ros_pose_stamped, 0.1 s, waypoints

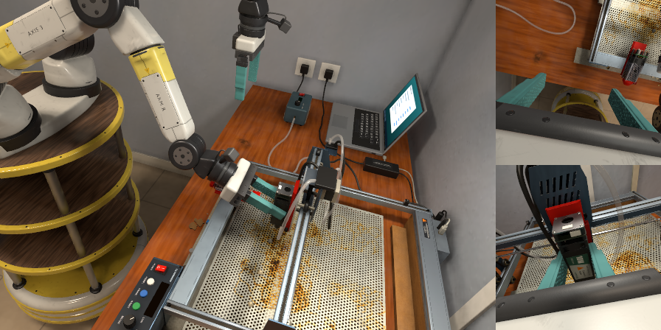R 853 -114 919, 93 0 -36, 0 -100 -1, 37. L 670 144 1076, 0 0 -100, 0 -100 0, 110. Camera 877 -665 1500, -16 74 -65, 95 29 9
right_pose: {position: {x: 0.8533, y: -0.1140, z: 0.9187}, orientation: {x: -0.826, y: 0.004, z: -0.564, w: 0.002}}
right_gripper: {position: 0.0369}
left_pose: {position: {x: 0.6696, y: 0.1444, z: 1.0762}, orientation: {x: 1.000, y: 0.000, z: -0.001, w: 0.000}}
left_gripper: {position: 0.1100}

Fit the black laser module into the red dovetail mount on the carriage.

right_pose: {position: {x: 0.8529, y: -0.1141, z: 0.9166}, orientation: {x: -0.828, y: 0.007, z: -0.561, w: 0.007}}
right_gripper: {position: 0.0619}
left_pose: {position: {x: 0.6699, y: 0.1435, z: 1.0758}, orientation: {x: 1.000, y: 0.000, z: 0.000, w: 0.000}}
